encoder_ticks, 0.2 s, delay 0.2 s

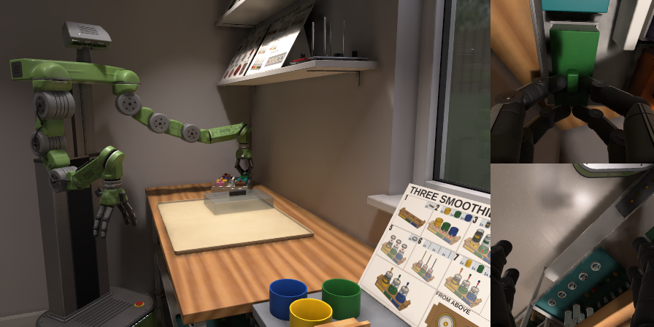R joints 6 -24 48 93 113 156 17, 400 -228 37, 0 0 -100, 0 100 0, 126, tips 18 -74 147, 18 74 147, -18 74 147, -18 -74 147. L joints 52 55 4 38 133 111 113, 437 725 83, -9 20 -98, -93 -36 1, 12, tips 18 14 146, 18 -14 146, -18 -9 144, -18 8 145. Torso joints 656. Base. Camera 1421 -1184 480, -45 88 -16, 89 45 -1
2113,1770,2589,3104,3330,3828,2241,126,18,-74,147,18,74,147,-18,74,147,-18,-74,147,2635,2673,2089,2486,3561,3309,3332,12,18,14,146,18,-14,146,-18,-9,144,-18,8,145,656,0,0,2048

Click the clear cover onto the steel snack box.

2115,1770,2588,3104,3331,3827,2240,126,18,-74,147,18,74,147,-18,74,147,-18,-74,147,2603,2570,2206,2581,3483,3469,3193,21,18,18,146,18,-18,147,-18,-17,147,-18,16,146,656,0,0,2048
